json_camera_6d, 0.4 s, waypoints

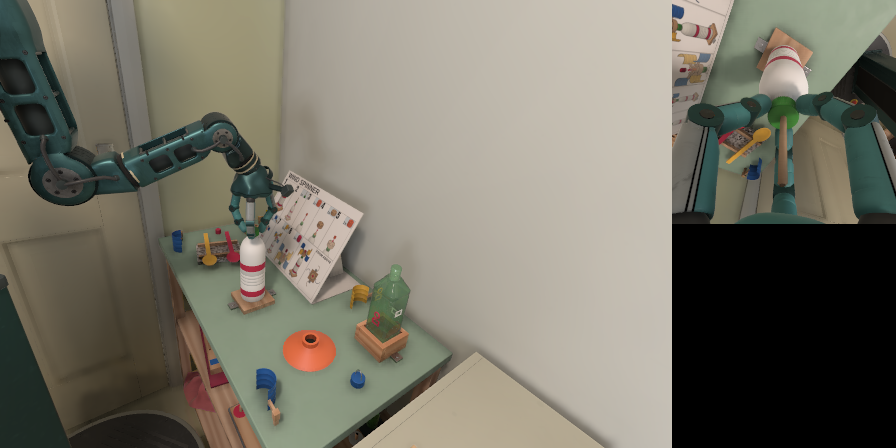R -203 11 785, -11 89 43, -78 19 -59, 27, tips 0 -22 153, 19 11 153, -18 11 152. Base. Camera 587, 11 -90 -43
{"arm": {"position": [-0.203, 0.011, 0.785], "rotation": [0.613, 0.405, -0.679, -0.782, 0.190, -0.593], "gripper": 0.027, "thumb": [0.000, -0.022, 0.153], "index": [0.019, 0.011, 0.153], "middle": [-0.018, 0.011, 0.152]}, "base": [0.000, 0.000, 0.000]}

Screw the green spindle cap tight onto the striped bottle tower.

{"arm": {"position": [-0.203, 0.012, 0.785], "rotation": [0.879, 0.292, -0.377, -0.463, 0.336, -0.820], "gripper": 0.036, "thumb": [0.000, -0.027, 0.152], "index": [0.024, 0.013, 0.152], "middle": [-0.023, 0.013, 0.152]}, "base": [0.000, 0.000, 0.000]}
